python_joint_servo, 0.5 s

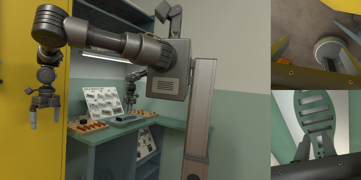R joints 87 61 -111 106 -67 -8 60, 437 -437 92, 0 0 -100, -96 29 0, 25. L joints 101 45 -118 99 -69 5 143, 519 362 170, 0 0 -100, 0 -100 0, 110. Torso joints 867. Base. Camera -79 934 409, 32 -94 -9, -94 -33 8
right.servo_j([1.518, 1.070, -1.942, 1.853, -1.174, -0.139, 1.048])
right.gripper.move(0.025)
left.servo_j([1.770, 0.790, -2.058, 1.735, -1.207, 0.083, 2.497])
left.gripper.move(0.110)
torso.move(0.867)
base.move(0.000, 0.000, 0.000)

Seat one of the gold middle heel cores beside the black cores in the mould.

right.servo_j([1.530, 1.269, -1.999, 1.667, -1.106, -0.053, 0.675])
right.gripper.move(0.028)
